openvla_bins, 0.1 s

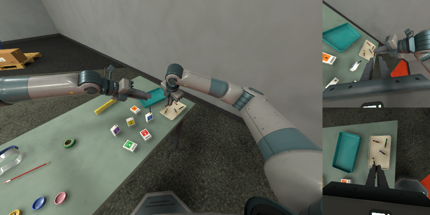R 55 -28 701, -1 45 89, 66 67 -33, 7. L -75 -56 574, 71 13 69, 70 -28 -66, 21. Camera 611, 0 -70 -71

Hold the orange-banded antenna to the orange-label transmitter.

126 126 123 122 131 142 0 136 131 137 120 129 119 42
